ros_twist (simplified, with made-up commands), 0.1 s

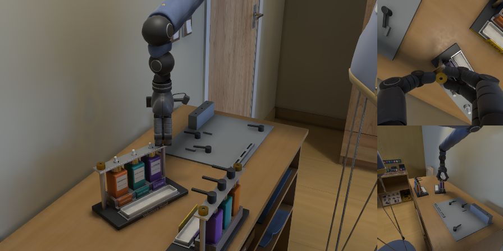R 720 -207 166, 0 1 -100, -2 100 1, 14, tips 0 -19 158, 15 17 160, -15 18 160. Base. Camera 705 1090 841, -5 -90 -43, -100 5 1

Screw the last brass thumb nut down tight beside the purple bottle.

twist: {linear: {x: -0.005, y: -0.006, z: -0.001}, angular: {x: -0.03, y: 0.00, z: -0.32}}
gripper: {position: 0.000}
thumb: {thumb_x: 0.000, thumb_y: 0.000, thumb_z: 0.000}
index: {index_x: 0.000, index_y: 0.000, index_z: 0.000}
middle: {middle_x: 0.000, middle_y: 0.000, middle_z: 0.000}
cmd_vel: {linear: {x: 0.000, y: 0.000}, angular: {z: 0.00}}
